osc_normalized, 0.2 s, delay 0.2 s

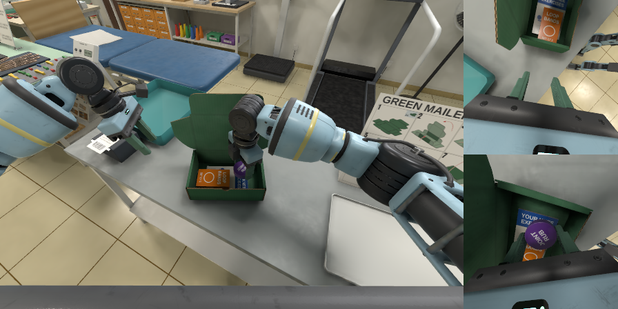R 525 -35 83, 0 0 -100, -88 -47 0, 58. L 537 235 181, 0 -34 -94, -100 1 -1, 44. Base. Head 0 49. Camera 170 0 554, 66 0 -75, 0 -100 0

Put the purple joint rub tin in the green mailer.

[0.004, 0.000, -0.087, 0.000, 0.000, 0.000, 0.14, 0.008, -0.006, 0.032, 0.000, 0.000, 0.000, 0.14, 0.000, 0.000, 0.000, 0.000, 0.000]
